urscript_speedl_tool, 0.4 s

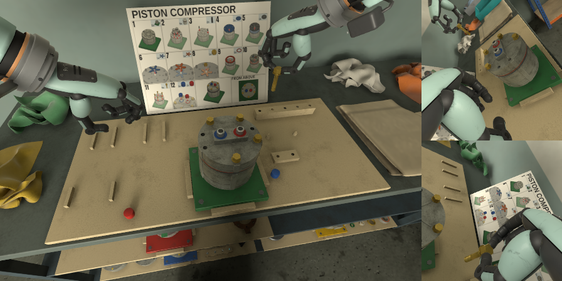R 124 204 329, 1 100 0, -79 1 61, 4, tips 15 26 90, 15 47 92, 6 37 53. L -149 235 217, 0 100 0, -89 0 -46, 15, tips 14 -20 91, 14 -58 91, 5 -37 62. Base. Head -1 37. Camera 459, 0 78 63, 100 0 0

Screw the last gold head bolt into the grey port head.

speedl(in_tool([0.234, 0.063, 0.001, -0.02, 0.00, -0.57]), a=5) # right
rq_move(255) # right
set_thumb([0.000, 0.000, 0.000]) # right
set_index([0.000, 0.000, 0.000]) # right
set_middle([0.000, 0.000, 0.000]) # right
speedl(in_tool([-0.001, 0.001, 0.000, 0.00, 0.00, 0.00]), a=5) # left
rq_move(208) # left
set_thumb([0.000, 0.000, 0.000]) # left
set_index([0.000, 0.000, 0.000]) # left
set_middle([0.000, 0.000, 0.000]) # left
set_base([0.000, 0.000, 0.000])
set_head([0.00, 0.00])
